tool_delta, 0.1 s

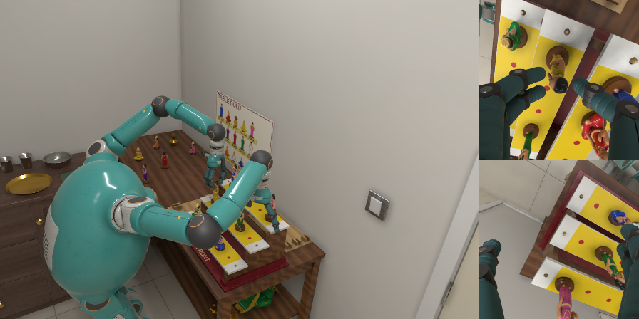R 99 768 1049, 1 100 1, -89 1 45, 126, tips 0 -75 145, 12 75 146, -12 74 146. L -54 815 1375, 2 100 0, 66 -2 75, 29, tips 0 24 146, 12 -23 147, -12 -23 147. Base. Camera 1907, 2 45 89, 100 -5 0

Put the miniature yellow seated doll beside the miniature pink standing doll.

R500500500t500499500i500500500m500500500 L503501470500500501499t500500500i500500500m500500500 B500500500
